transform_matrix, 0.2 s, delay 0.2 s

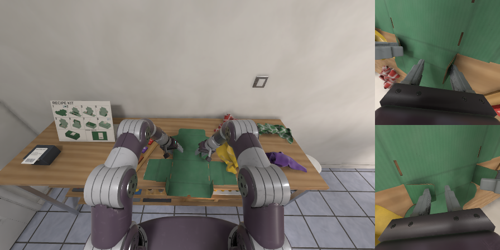R 540 -77 903, 20 39 -90, -5 92 39, 36. L 546 74 919, 17 -40 -90, 11 92 -39, 64. Base. Camera 26 1 1652, 72 0 -69, 0 -100 0
right matrix: -0.979 -0.051 0.196 0.540 0.031 0.919 0.394 -0.077 -0.200 0.391 -0.898 0.903; gripper: 0.036
left matrix: -0.979 0.113 0.168 0.546 0.037 0.915 -0.401 0.074 -0.199 -0.386 -0.901 0.919; gripper: 0.064
base: 0.000 0.000 0.000

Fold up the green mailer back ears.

right matrix: -0.980 -0.049 0.194 0.538 0.034 0.914 0.405 -0.066 -0.197 0.403 -0.894 0.875
left matrix: -0.979 0.119 0.167 0.544 0.037 0.904 -0.426 0.048 -0.201 -0.411 -0.889 0.885; gripper: 0.036
